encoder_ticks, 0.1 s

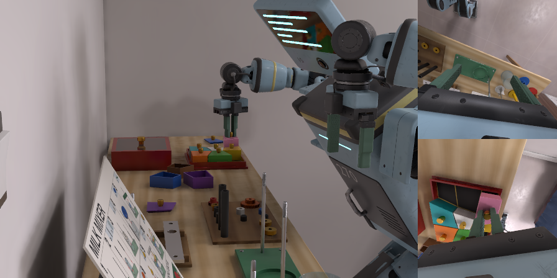R joints 109 119 -68 108 -80 95 67, 254 -632 84, 0 0 -100, -97 -24 0, 15. L joints 38 118 31 118 -49 102 -140, 345 366 258, 0 0 -100, 0 100 0, 110. Torso joints 275. Base. Camera 902 1390 537, -27 -94 -22, -96 27 1
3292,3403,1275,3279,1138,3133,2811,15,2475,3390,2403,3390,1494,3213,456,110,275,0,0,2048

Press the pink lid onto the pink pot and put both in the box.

3289,3405,1258,3284,1134,3114,2810,0,2475,3390,2403,3390,1494,3213,456,110,275,0,0,2048
